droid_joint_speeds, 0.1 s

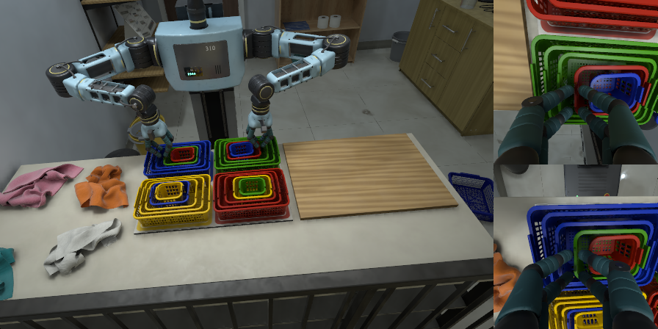R joints 88 61 -94 131 86 -84 -19, 359 -173 110, 0 5 -100, 1 100 5, 7, tips 19 -12 131, 19 12 131, -19 11 131, -19 -11 131. L joints 96 63 -103 133 -92 80 -18, 353 186 109, 0 -5 -100, 4 -100 5, 6, tips 19 11 131, 19 -11 131, -19 -12 131, -19 11 131. Torso joints 671. Base. Camera 1191 114 806, -72 2 -70, 7 100 -5

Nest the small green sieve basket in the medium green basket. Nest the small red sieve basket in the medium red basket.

[-0.07, -0.03, -0.05, -0.02, -0.10, 0.06, 0.01, 0.94, 0.000, 0.000, 0.000, 0.000, 0.000, 0.000, 0.000, 0.000, 0.000, 0.000, 0.000, 0.000, -0.07, -0.01, -0.05, -0.01, -0.10, -0.06, 0.01, 0.94, 0.000, 0.000, 0.000, 0.000, 0.000, 0.000, 0.000, 0.000, 0.000, 0.000, 0.000, 0.000, 0.000, 0.000, 0.000, 0.00]
